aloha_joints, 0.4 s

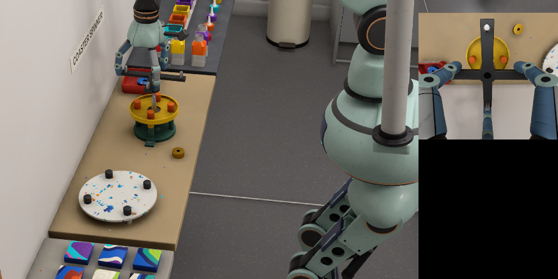R joints -13 31 92 -1 50 -55, 518 121 971, 1 1 -100, 36 93 2, 111, tips 0 -61 148, 52 29 147, -62 33 146. Torso joints 291. Base. Camera -41 1542 1840, 22 -79 -57, -96 -28 2
[-0.222, 0.535, 1.607, -0.023, 0.868, -0.969, 0.78, 0.000, -0.061, 0.148, 0.052, 0.029, 0.147, -0.062, 0.033, 0.146, 0.291, 0.000, 0.000, 0.000]

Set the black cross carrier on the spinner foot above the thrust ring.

[-0.224, 0.593, 1.624, -0.025, 0.793, -0.965, 0.68, -0.001, -0.056, 0.149, 0.037, 0.026, 0.147, -0.040, 0.023, 0.148, 0.291, 0.000, 0.000, 0.000]
